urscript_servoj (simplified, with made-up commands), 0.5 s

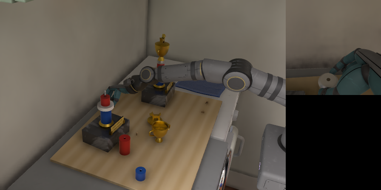R joints -7 68 -14 43 44 22 16, 770 82 64, 30 56 -78, 88 -48 0, 20, tips 13 17 104, 13 62 105, 5 37 53. Torso joints 535. Base. Camera 281 936 702, 31 -80 -52, -92 -39 4
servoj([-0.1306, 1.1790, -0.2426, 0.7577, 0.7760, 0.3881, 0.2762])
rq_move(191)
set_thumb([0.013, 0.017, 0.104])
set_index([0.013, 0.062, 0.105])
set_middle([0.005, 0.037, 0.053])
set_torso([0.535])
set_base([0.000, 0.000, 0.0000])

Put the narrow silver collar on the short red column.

servoj([-0.2330, 0.8161, -0.2936, 1.0128, 0.7746, 0.5392, 0.2198])
rq_move(239)
set_thumb([0.013, 0.022, 0.104])
set_index([0.013, 0.056, 0.105])
set_middle([0.005, 0.037, 0.056])
set_base([0.000, 0.000, 0.0001])
